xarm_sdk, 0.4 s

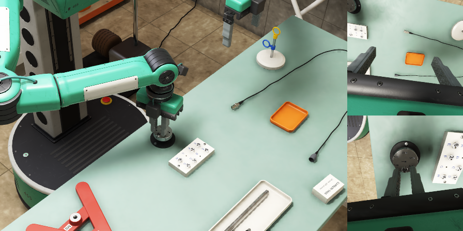R 555 -171 54, 1 0 -100, 97 26 1, 20. L 611 70 271, 0 0 -100, 0 100 0, 110. Camera 1256 -955 1150, -45 54 -71, 74 67 4
right.set_servo_cartesian([555.5, -171.4, 53.7, 179.3, 0.5, 105.0])
right.set_gripper_position(152)
left.set_servo_cartesian([610.7, 70.3, 270.6, 179.9, -0.1, 180.0])
left.set_gripper_position(850)

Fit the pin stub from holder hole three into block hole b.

right.set_servo_cartesian([554.4, -172.4, 47.6, 179.4, 0.4, 105.1])
left.set_servo_cartesian([610.6, 70.6, 270.6, 179.9, 0.0, 180.0])
